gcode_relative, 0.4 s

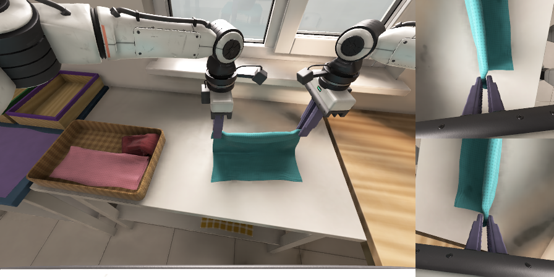R 495 -291 890, -1 0 -100, 100 3 -1, 11. L 488 -29 890, -1 0 -100, -100 -3 1, 11. Base. Head 0 52. Camera 146 0 1297, 61 0 -79, 0 -100 0

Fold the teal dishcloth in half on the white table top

T1 G91 G1 X-17.8 Y-0.9 Z-54.6 A0.0 B0.0 C0.0 S5.4
T2 G91 G1 X-17.4 Y-0.3 Z-54.9 A0.0 B0.0 C0.0 S5.4
